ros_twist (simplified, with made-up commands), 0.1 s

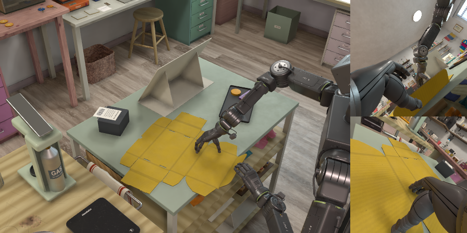R 562 -66 815, -2 8 -100, 92 40 1, 81, tips 13 -11 103, 18 89 104, 3 89 105, -11 90 102, -24 88 86. L 374 57 868, 66 -55 -52, -43 29 -86, 60, tips 13 -3 105, 18 -76 105, 3 -76 105, -10 -76 102, -23 -76 91. Base. Camera 220 1168 2027, 30 -72 -62, -92 -39 1

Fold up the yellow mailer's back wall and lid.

right_twist: {linear: {x: -0.037, y: -0.008, z: 0.002}, angular: {x: -0.02, y: -0.05, z: 0.14}}
right_gripper: {position: 0.081}
right_thumb: {thumb_x: 0.000, thumb_y: 0.000, thumb_z: 0.000}
right_index: {index_x: 0.000, index_y: 0.000, index_z: 0.000}
right_middle: {middle_x: 0.000, middle_y: 0.000, middle_z: 0.000}
right_ring: {ring_x: 0.000, ring_y: 0.000, ring_z: 0.000}
right_little: {little_x: 0.000, little_y: 0.000, little_z: 0.000}
left_twist: {linear: {x: -0.127, y: -0.001, z: -0.027}, angular: {x: 0.21, y: 0.05, z: 0.12}}
left_gripper: {position: 0.060}
left_thumb: {thumb_x: 0.000, thumb_y: 0.000, thumb_z: 0.000}
left_index: {index_x: 0.000, index_y: 0.000, index_z: 0.000}
left_middle: {middle_x: 0.000, middle_y: 0.000, middle_z: 0.000}
left_ring: {ring_x: 0.000, ring_y: 0.000, ring_z: 0.000}
left_little: {little_x: 0.000, little_y: 0.000, little_z: 0.000}
cmd_vel: {linear: {x: 0.000, y: 0.000}, angular: {z: 0.00}}
